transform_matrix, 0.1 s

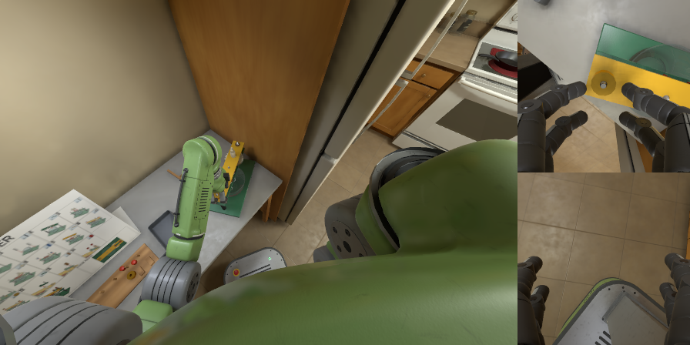R -172 -260 566, -40 -25 -88, -64 76 8, 126, tips 18 -74 147, 18 74 147, -18 74 147, -18 -74 147. L 389 22 1052, 0 0 -100, 95 -30 0, 37, tips 18 26 147, 18 -26 147, -18 -26 146, -18 26 147. Base. Head -20 60. Camera 93 -23 1661, 47 -17 -87, -34 -94 0
right matrix: -0.650 -0.644 -0.403 -0.172 -0.600 0.760 -0.248 -0.260 0.466 0.080 -0.881 0.566; gripper: 0.126; thumb: 0.018 -0.074 0.147; index: 0.018 0.074 0.147; middle: -0.018 0.074 0.147; ring: -0.018 -0.074 0.147
left matrix: 0.298 0.954 -0.003 0.389 0.954 -0.298 0.004 0.022 0.003 -0.004 -1.000 1.052; gripper: 0.037; thumb: 0.018 0.026 0.147; index: 0.018 -0.026 0.147; middle: -0.018 -0.026 0.146; ring: -0.018 0.026 0.147
base: 0.000 0.000 0.000
head: -0.348 1.048

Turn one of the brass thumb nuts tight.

right matrix: -0.650 -0.644 -0.402 -0.172 -0.600 0.761 -0.249 -0.260 0.467 0.080 -0.881 0.566
left matrix: 0.307 0.952 0.002 0.388 0.952 -0.307 -0.006 0.023 -0.005 0.004 -1.000 1.037; index: 0.018 -0.026 0.146; ring: -0.018 0.027 0.147
